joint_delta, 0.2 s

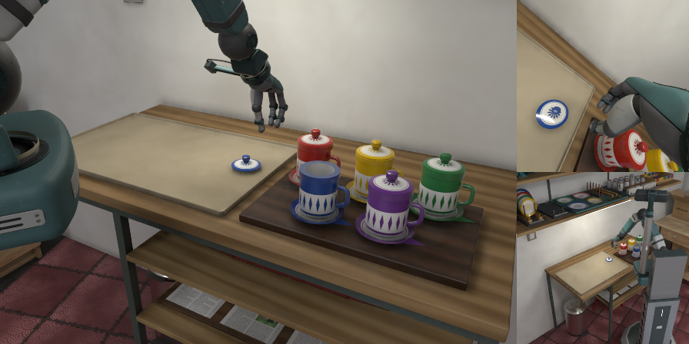R joints -27 38 106 -2 -2, 579 280 137, 1 -1 -100, 88 47 0, 29, tips 15 25 124, 21 69 125, 4 68 125. Torso joints 734. Base. Camera 162 -597 484, 37 82 -44, 91 -41 0

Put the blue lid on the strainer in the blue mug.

R462544492464510499t500500500i500500500m500500500
